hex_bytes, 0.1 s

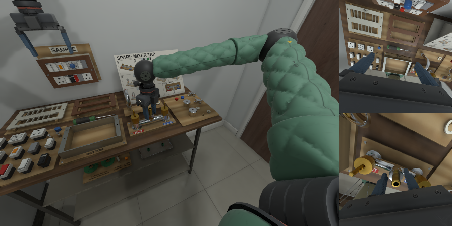R -92 382 472, 0 100 0, 52 0 86, 45. L -470 118 545, 0 100 0, 92 0 39, 110. Base. Head -23 38. Camera 1294, 0 62 78, 100 0 0

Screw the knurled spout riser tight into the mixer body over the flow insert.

8068007F88047FA563983800800800800800800000800800800800800
